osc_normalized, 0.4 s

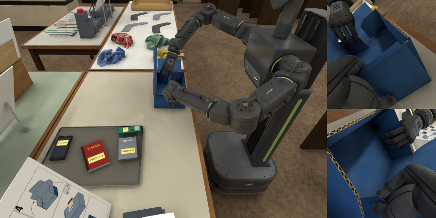R 555 -130 53, 36 -2 -93, 11 99 2, 0, tips 14 33 103, 18 44 106, 4 41 103, -10 41 100, -23 40 92. L 527 86 24, -3 -10 -99, -6 99 -10, 5, tips 18 -29 104, 18 -45 104, 4 -47 103, -11 -48 100, -22 -49 92. Base. Camera 596 844 642, -2 -76 -65, -100 2 1

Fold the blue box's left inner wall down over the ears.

[-0.002, 0.000, 0.002, 0.000, 0.000, 0.000, 1.00, 0.000, 0.000, 0.000, 0.000, 0.000, 0.000, 0.000, 0.000, 0.000, 0.000, 0.000, 0.000, 0.000, 0.000, 0.000, -0.005, -0.004, -0.036, 0.000, 0.000, 0.000, 1.00, 0.000, 0.000, 0.000, 0.000, 0.000, 0.000, 0.000, 0.000, 0.000, 0.000, 0.000, 0.000, 0.000, 0.000, 0.000, 0.000, 0.000, 0.000]
